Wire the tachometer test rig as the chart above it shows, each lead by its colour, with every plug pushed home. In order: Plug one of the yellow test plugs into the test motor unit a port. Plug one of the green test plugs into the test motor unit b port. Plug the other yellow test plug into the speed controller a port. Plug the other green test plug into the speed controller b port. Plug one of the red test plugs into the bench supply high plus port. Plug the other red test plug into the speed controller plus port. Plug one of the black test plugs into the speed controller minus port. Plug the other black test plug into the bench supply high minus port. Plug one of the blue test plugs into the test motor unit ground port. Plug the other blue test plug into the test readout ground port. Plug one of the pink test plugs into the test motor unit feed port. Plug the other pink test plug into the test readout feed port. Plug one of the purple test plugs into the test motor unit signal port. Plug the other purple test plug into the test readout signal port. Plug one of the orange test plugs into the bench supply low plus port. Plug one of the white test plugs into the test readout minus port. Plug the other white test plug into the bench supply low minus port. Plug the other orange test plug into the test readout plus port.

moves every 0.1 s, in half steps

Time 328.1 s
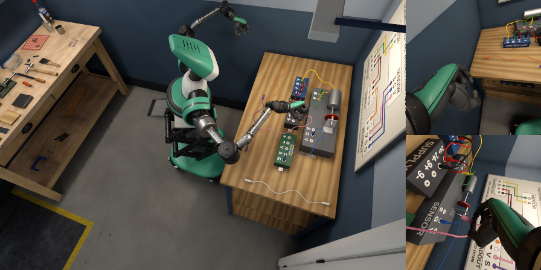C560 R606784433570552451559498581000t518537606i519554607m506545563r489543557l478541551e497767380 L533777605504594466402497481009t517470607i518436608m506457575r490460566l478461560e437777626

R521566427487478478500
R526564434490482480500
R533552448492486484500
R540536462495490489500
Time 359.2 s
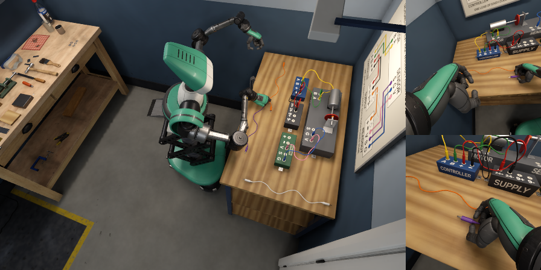C560 R562836510514588545594502466009t518530606i518564607m506544574r490541566l479539559e512798413 L551777567496594466400497504009t517470607i518436608m506457575r490460566l478461560e461777609

Rt500505500i500496501
hold
hold
Ri501495500
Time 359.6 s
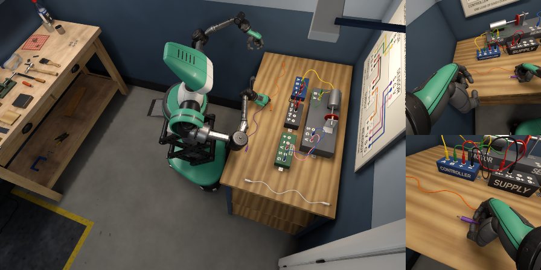C560 R563836509514588545594502466003t518534606i518561607m506544574r490541566l479539559e512798413 L551777567496594466400497504009t517470607i518436608m506457575r490460566l478461560e462777609

Rt500501500
Rt500501500i500496500
Rt500502500i500496501
Rt500503500i500501501
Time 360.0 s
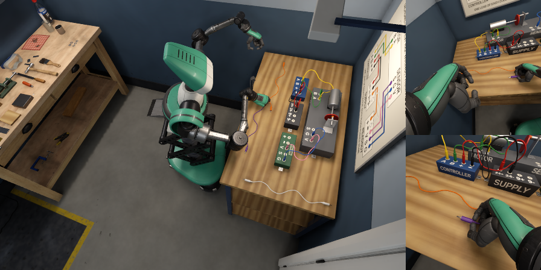C560 R563836509514588545594502466000t517536606i519557607m506544574r490541566l479539559e512798413 L551777567496594466400497504009t517470607i518436608m506457575r490460566l478461560e462777609

Rt500501499i500499499
Rt501504497i501495497m500500498r500500498l500500498
Rt501507496i501492496m500500497r500500497
Rm500500497l501500497
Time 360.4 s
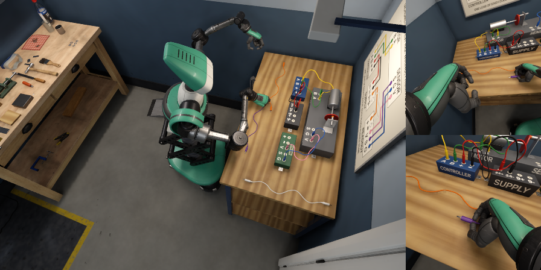C560 R563836509514588545594502466000t518536606i519556607m506544572r490541564l479539558e512798413 L551778567496594466400497504009t517470607i518436608m506457575r490460566l478461560e461777609

R497500500m500500497r500500497
R497496500m500500497r500500497l501500498
R500486500m500500497l500500498
R500476500t500506497i501494497m500500497r500500497l500500498
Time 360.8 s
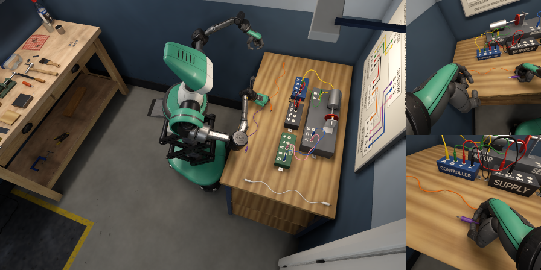C560 R562835509514588545594503466000t518536606i519556607m506544569r490540561l479539555e512798413 L551778567496594466400497504009t517470607i518436608m506457575r490460566l478461560e461777609

R498464499t501504498i501496498m500500497l500500498
R498452499t500503499m500500497r500501497l500501498
R500446500
R500452500t500503498e507474500
